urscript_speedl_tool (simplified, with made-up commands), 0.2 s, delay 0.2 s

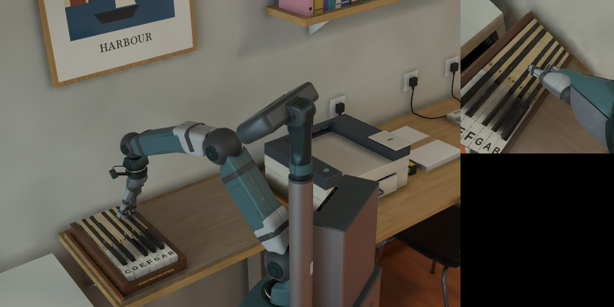R -327 1116 1726, 31 80 -51, -42 60 68, 51, tips 69 87 88, 34 146 93, 5 159 95. Base. Camera 1233, -2 47 88, 100 5 0

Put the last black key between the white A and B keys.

speedl(in_tool([0.031, -0.053, 0.058, -0.02, 0.02, 0.02]), a=5)
rq_move(123)
set_thumb([0.000, 0.000, 0.000])
set_index([0.000, 0.000, 0.000])
set_middle([-0.004, -0.018, 0.022])
set_base([0.000, 0.000, 0.00])
